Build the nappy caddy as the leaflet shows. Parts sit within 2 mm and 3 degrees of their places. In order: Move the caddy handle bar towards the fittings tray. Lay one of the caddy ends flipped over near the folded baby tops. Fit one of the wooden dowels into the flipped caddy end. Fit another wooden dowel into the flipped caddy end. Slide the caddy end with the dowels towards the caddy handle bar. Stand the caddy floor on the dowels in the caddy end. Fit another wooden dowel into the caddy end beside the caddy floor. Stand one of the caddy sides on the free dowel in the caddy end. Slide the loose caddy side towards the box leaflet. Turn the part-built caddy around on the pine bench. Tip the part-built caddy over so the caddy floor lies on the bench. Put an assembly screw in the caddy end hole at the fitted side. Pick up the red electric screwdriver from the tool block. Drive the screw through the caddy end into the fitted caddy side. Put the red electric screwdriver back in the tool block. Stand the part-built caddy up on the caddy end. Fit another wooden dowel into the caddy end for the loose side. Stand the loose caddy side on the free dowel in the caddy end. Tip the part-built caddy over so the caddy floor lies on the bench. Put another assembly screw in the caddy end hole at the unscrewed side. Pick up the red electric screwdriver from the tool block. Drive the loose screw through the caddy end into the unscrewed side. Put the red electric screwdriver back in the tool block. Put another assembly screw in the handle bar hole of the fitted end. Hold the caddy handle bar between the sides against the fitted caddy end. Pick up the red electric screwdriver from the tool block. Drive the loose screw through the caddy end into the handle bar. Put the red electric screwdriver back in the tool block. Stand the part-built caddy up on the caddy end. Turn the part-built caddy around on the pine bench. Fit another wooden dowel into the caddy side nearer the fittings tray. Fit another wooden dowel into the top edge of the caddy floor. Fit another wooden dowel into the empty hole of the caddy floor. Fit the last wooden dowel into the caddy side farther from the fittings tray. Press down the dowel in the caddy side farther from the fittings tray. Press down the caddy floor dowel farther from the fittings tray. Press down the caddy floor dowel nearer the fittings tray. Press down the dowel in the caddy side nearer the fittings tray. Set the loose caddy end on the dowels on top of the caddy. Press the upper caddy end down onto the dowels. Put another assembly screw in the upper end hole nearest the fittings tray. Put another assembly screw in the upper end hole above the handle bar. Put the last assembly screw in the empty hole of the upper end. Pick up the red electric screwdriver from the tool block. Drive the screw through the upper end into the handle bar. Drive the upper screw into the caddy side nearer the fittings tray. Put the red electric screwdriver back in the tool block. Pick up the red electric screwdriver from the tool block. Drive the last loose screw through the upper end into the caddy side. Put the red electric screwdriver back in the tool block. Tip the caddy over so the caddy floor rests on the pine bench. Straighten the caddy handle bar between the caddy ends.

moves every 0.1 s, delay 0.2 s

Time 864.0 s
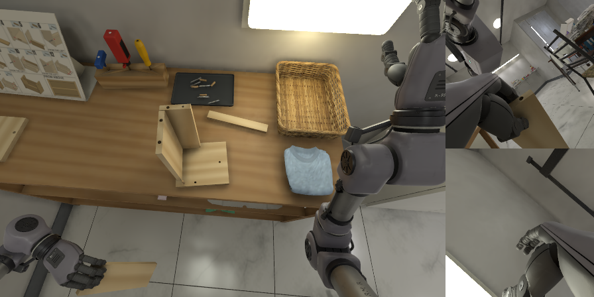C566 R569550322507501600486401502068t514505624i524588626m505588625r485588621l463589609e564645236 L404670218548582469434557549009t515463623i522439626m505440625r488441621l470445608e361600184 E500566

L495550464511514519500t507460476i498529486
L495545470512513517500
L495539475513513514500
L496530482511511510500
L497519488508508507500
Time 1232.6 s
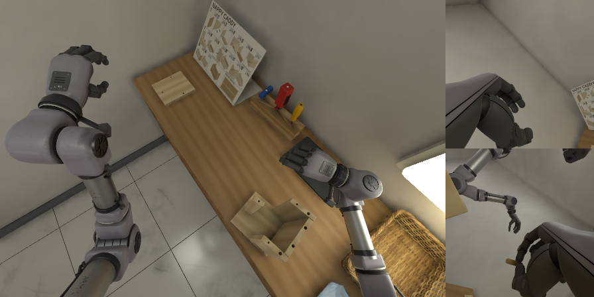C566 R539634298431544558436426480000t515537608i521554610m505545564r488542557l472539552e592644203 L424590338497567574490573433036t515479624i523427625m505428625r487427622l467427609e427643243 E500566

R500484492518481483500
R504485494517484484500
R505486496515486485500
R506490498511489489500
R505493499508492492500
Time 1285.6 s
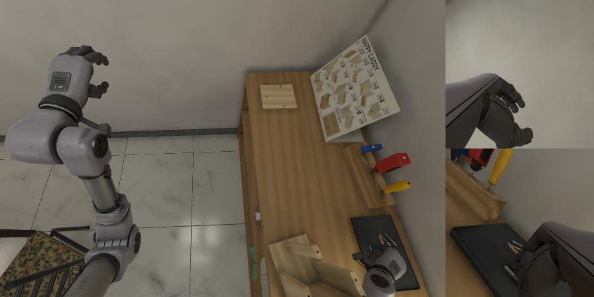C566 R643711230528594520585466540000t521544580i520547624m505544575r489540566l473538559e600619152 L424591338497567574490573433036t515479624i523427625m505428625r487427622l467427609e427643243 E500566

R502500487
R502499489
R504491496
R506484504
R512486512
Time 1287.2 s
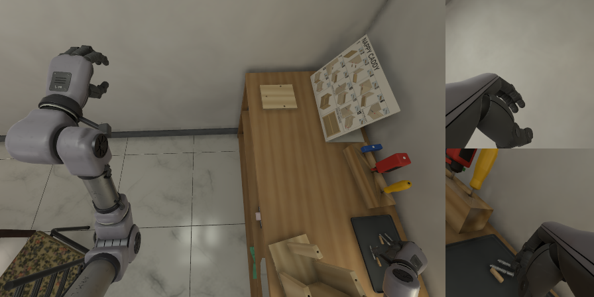C566 R656705235528594520585466540000t521544580i520547624m505544575r489540566l473538559e611612158 L424591338497567574490573433036t515479624i523427625m505428625r487427622l467427609e427643243 E500566

R500500499
hold
R500500499
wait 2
R501508500
R501515501500499499500
R500517501
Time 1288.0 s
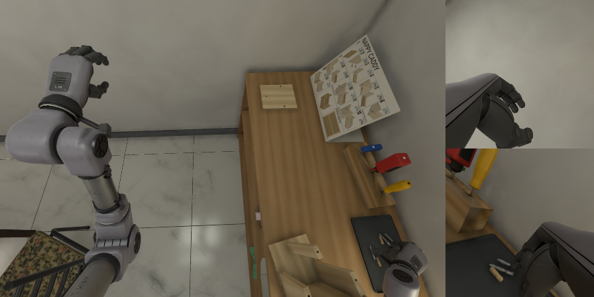C566 R656705235528594520585466540000t521544580i520547624m505544575r489540566l473538559e611613158 L424591338497567574490573433036t515479624i523427625m505428625r487427622l467427609e427643243 E500566

R499514501
R496508500
R492503501
R489500500
R489500500
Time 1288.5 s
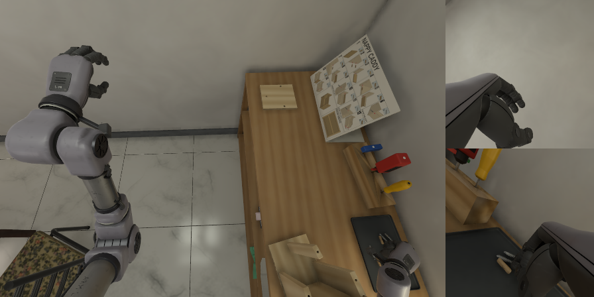C566 R656711236528594520585465541000t521544580i520547624m505544575r489540566l473538559e605620159 L424590338497567574490573433036t515479624i523427625m505428625r487427622l467427609e427643243 E500566

R489500501
R489500503
R490500505
R491500506
R495500504
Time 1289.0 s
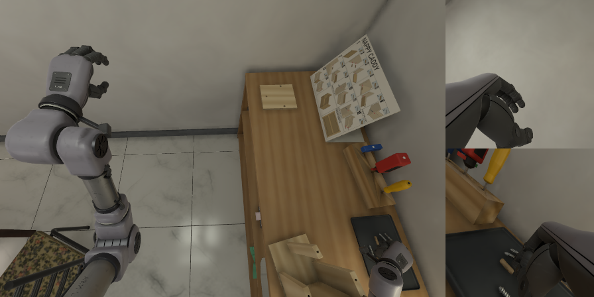C566 R650711236528594520585465541000t521544580i520547624m505544575r489540566l473538559e603621158 L424591338497567574490573433036t515479624i523427625m505428625r487427622l467427609e427643243 E500566

R498498501
R502489496
R503479491
R503473486
R502473485
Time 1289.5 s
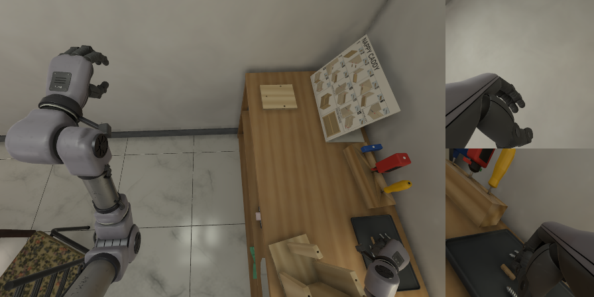C566 R648708237528594520585466541000t521544580i520547624m505544575r489540566l473538559e605617156 L424590338497567574490573433036t515479624i523427625m505428625r487427622l467427609e427643243 E500566

R502478487
R502483491
R501490495
R500497498
hold
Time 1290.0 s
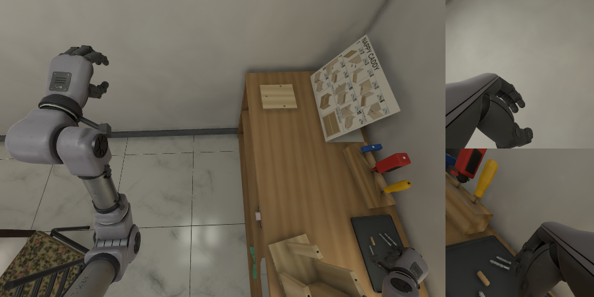C566 R649697231528594520585466541000t521544580i520547624m505544575r489540566l473538559e616601155 L424591338497567574490573433036t515479624i523427625m505428625r487427622l467427609e427643243 E500566

hold
R511509501
R522519502
R530525502
R529525502
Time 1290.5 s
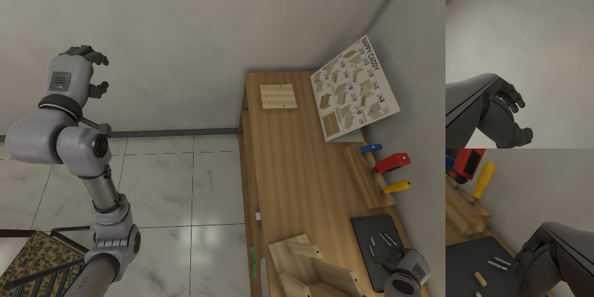C566 R652699230528594520585465541000t521544580i520547624m505544575r489540566l473538559e614605156 L424591338497567574490573433036t515479624i523427625m505428625r487427622l467427609e427643243 E500566

R522524501
R510521502
R499512504
R494504508
R493500510
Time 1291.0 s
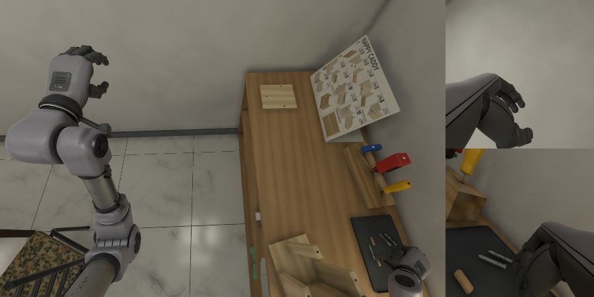C566 R662711231528594520585466541000t521544580i520547624m505544575r489540566l473538559e609616160 L424590338497567574490573433036t515479624i523427625m505428625r487427622l467427609e427643243 E500566

R493500510
R495500506
R498498502
R499490496
R496480491
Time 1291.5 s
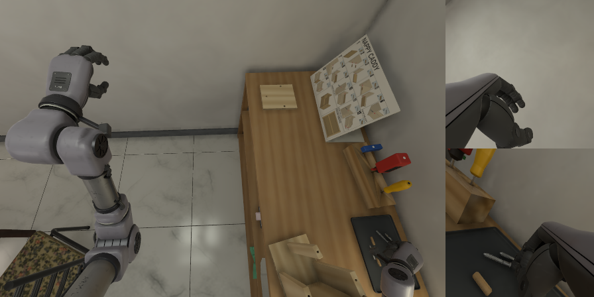C566 R659711235528594520585466541000t521544580i520547624m505544575r489540566l473538559e608618160 L424590338497567574490573433036t515479624i523427625m505428625r487427622l467427609e427643243 E500566

R489474486
R483473483
R480475483
R481477484
R486483488
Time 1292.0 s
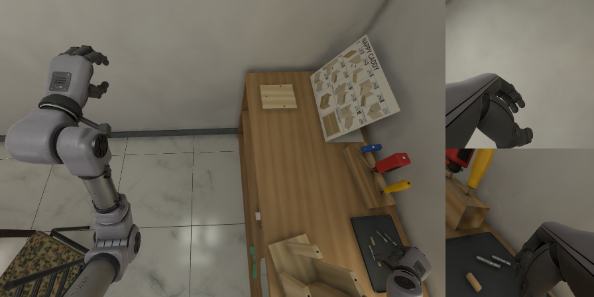C566 R654700229528594520585466541000t521544580i520547624m505544575r489540566l473538559e615602155 L424591338497567574490573433036t515479624i523427625m505428625r487427622l467427609e427643243 E500566

R492490493
hold
R499500501
hold
hold
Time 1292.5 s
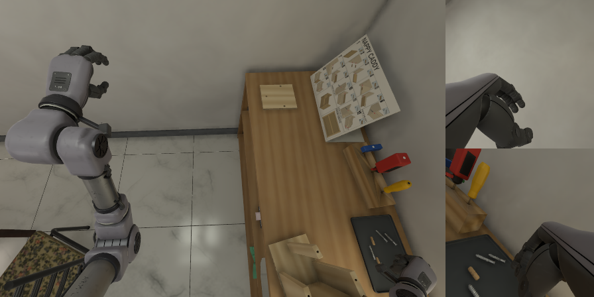C566 R649694225528594520585466541000t521544580i520547624m505544575r489540566l473538559e619595155 L424591338497567574490573433036t515479624i523427625m505428625r487427622l467427609e427643243 E500566

R500499499
R500494500e501494500 L500495500e500495500
R500487500e500487500 L500487500e500487500
R500481500e500481500 L500480500e500480500
R500480500e499481499 L500480500e500479499
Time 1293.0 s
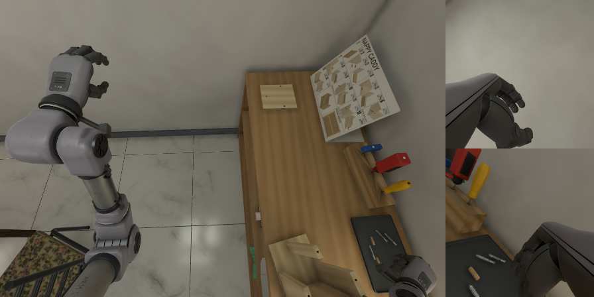C566 R649694226528594520585465541000t521544580i520547624m505544575r489540566l473538559e619594156 L424590338497567574490573433036t515479624i523427625m505428625r487427622l467427609e427642243 E500566

R500484500e499485499 L500484500e500483499
Re498493499 Le500492499
hold
hold
hold
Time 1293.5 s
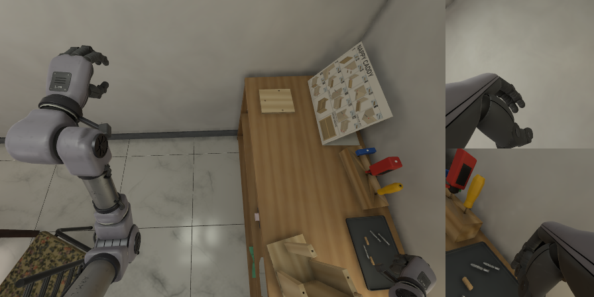C566 R649695226528594520585466541000t521544580i520547624m505544575r489540566l473538559e618596155 L424591338497567574490573433036t515479624i523427625m505428625r487427622l467427609e427643243 E500566

L500499500
Ri500501500
Rt499500509i501510503
Rt498490531i503530505
Rt495464543i504547502
Rt495446533i505547497
